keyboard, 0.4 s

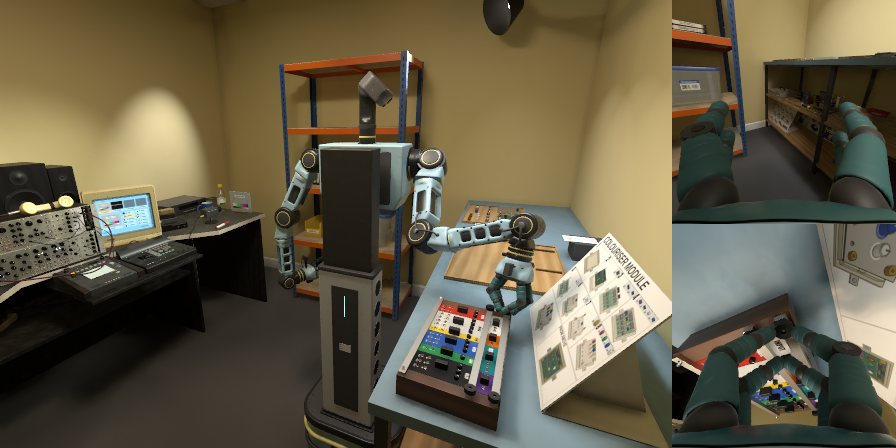R 433 470 788, -21 97 -15, 61 1 -79, 15, tips 18 -16 131, 19 15 131, -19 7 127, -19 -6 127. L -52 669 1541, 85 -10 51, 51 -4 -86, 112, tips 19 66 131, 19 -66 131, -19 -66 131, -19 66 131. Base. Camera 1401, -1 28 96, 100 2 0

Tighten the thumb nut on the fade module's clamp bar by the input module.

R> d9 r4 s5 q35 z6 thumb 0 -6 1 index 0 7 2 middle 0 5 1 ring 0 -5 1
